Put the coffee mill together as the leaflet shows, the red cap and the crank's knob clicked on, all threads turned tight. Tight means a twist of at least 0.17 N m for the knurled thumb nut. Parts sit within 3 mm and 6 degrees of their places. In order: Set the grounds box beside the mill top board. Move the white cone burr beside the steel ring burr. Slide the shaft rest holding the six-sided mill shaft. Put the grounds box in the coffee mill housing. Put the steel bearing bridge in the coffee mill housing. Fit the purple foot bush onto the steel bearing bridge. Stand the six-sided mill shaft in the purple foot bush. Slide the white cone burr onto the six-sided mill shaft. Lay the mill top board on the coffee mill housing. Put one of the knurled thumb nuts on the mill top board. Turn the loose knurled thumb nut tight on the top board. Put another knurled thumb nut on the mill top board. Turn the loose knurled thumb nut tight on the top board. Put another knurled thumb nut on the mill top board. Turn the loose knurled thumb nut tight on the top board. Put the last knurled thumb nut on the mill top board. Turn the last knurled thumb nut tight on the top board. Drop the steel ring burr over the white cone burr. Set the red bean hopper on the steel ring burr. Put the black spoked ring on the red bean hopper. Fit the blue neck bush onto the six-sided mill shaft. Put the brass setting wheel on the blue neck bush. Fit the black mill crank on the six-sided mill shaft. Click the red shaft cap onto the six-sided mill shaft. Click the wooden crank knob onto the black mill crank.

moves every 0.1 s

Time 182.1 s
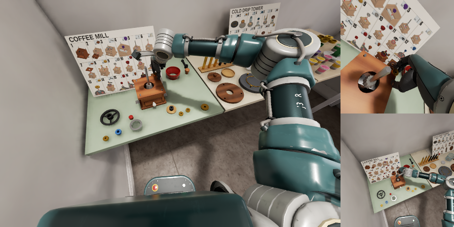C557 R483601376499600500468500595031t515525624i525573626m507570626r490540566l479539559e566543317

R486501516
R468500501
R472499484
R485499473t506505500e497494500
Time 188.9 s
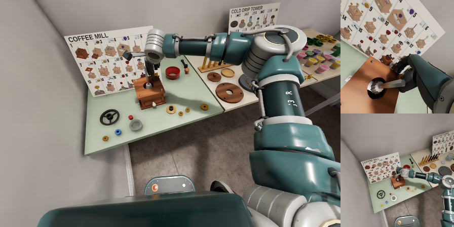C557 R476601374500600499468501595029t515525624i524569625m507570625r490540566l479539559e561541319

R532500515
R512501523t499500500m498493498
R496501520
R491500509
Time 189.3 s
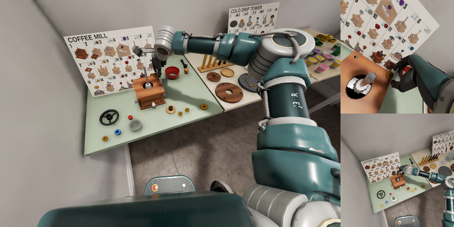C557 R482601381500600498468501595028t515525624i524569625m506569625r490540566l479539559e563543318

Rt500499500
Rm500500501
hold
R490499496
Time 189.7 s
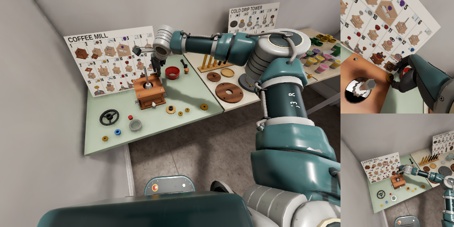C557 R482601381500600499468501595029t514524624i524569625m506569625r490540566l479539559e562543319

R476499491t501501500
R474499482e486497503
R484499473t508505500e497494500
R508499480t507506500e516495495
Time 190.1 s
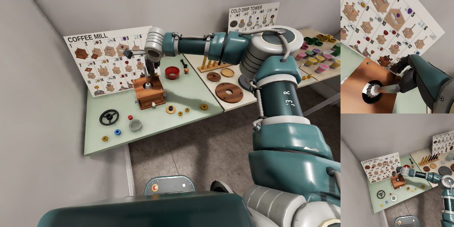C557 R475601375500600499468501595030t514524624i524569625m506569626r490540566l479539559e559542319

R534500498t501501500e529501492
R532500516m500499499e519504495
R512501524m499493498e498504501
R485500516m500498499
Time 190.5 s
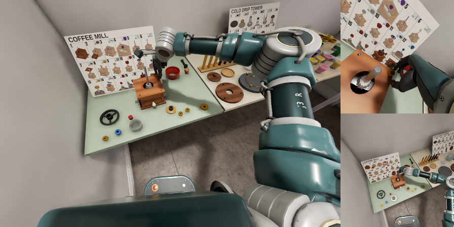C557 R483601379499600499468501595029t516525624i524569625m506569625r490540566l479539559e564542318

R468499500
R472500484
R485499473m500501500
R510500481t504505499
